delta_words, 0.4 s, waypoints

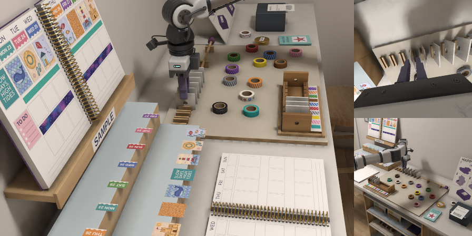R -25 581 1044, 0 100 0, 22 0 98, 15. Camera 647, -4 53 84, 100 8 0

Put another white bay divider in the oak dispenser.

R down 6 near 1
